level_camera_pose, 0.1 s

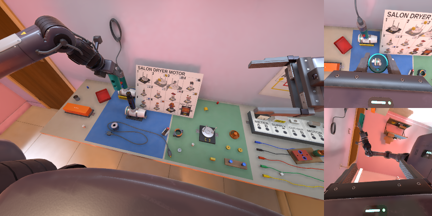R 229 203 211, -97 19 16, -9 34 -94, 110. L -242 392 495, 13 84 52, 97 0 -25, 42. Base. Camera 756, 0 81 59, 100 0 0
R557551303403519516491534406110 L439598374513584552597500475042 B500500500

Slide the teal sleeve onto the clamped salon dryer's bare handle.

L450598372518584552595500468032
